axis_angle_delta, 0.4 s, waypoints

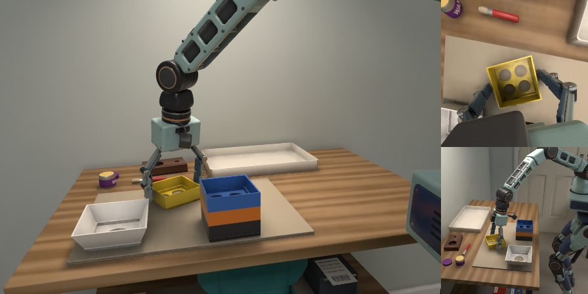R 479 508 34, 17 11 -98, 59 -81 1, 122. Camera -262 383 345, 96 1 -27, 0 -100 -3

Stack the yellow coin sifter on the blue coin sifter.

position: 0.0 0.0 0.0; gripper: 9.4
